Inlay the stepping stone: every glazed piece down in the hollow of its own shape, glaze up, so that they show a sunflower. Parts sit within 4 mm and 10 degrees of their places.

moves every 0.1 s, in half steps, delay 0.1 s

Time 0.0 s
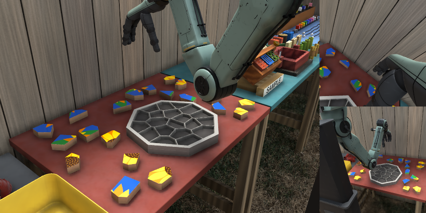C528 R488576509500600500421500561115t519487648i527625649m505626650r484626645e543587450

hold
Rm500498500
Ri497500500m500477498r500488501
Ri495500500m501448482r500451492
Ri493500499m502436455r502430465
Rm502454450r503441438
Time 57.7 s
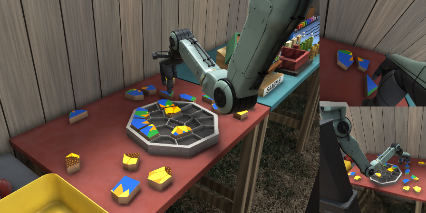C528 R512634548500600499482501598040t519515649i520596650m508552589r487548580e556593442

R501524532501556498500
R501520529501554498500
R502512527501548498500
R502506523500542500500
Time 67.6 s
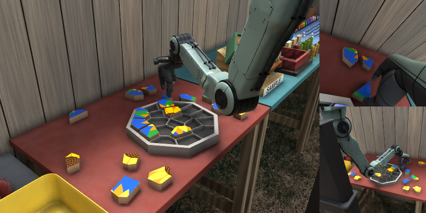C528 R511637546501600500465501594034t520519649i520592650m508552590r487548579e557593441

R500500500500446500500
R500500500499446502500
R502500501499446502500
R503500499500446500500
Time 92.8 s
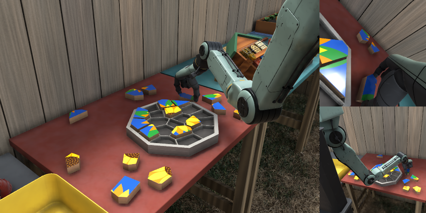C528 R534643546514598514430500572045t520513649i520602650m508552580r487549571e572599438

R497438465500486500500m500501497r500501497
R495448437500474500500
R494466409500462500500
R494482390497454501500m500502499r500501499
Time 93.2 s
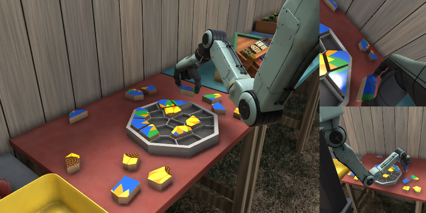C528 R534630539513598516423499564045t520513649i520602650m508553576r487550568e573600434

R493492381497450501500
R491496380498448499500
R491498380498448499500
R491500380497448501500
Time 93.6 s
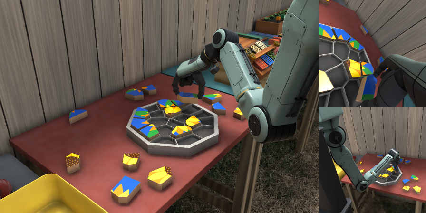C528 R532628514506598520405500532046t520513649i520602650m508554575r487551567e577604420

R491504380496448500500
R493506381496450500500
R493506381497450501500
R492508383497448501500
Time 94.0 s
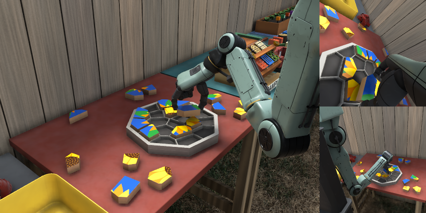C528 R529628488499598521400500493046t520513649i520602650m508554575r487551567e581606407

R491510395496454500500
R493508410496462500500
R497506441497474501500
R498502470497486501500
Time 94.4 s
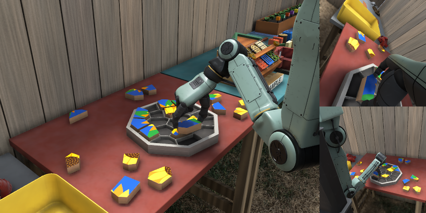C528 R527629464492598519408500460046t520513649i520602650m508554575r487551567e584606396

hold
R499502497
hold
hold
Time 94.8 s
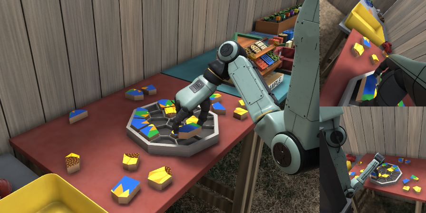C528 R527630461491598518411500455046t520513649i520602650m508554575r487551567e585606394

R503506499
R504514500500502500500
R502518501
R500520500
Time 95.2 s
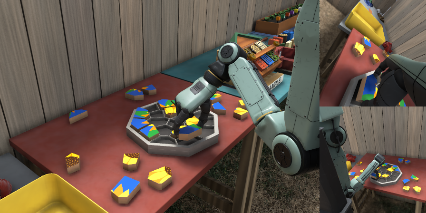C528 R528632461491598517411500455046t520513649i520602650m508554575r487551567e585606393

R500518500
R500514500
R500512500
R500512500
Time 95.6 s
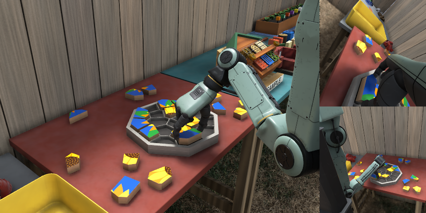C528 R528636461491598517410500455046t520513649i520602650m508554575r487551567e585606392

R500510500
R501506498
R501502498
hold
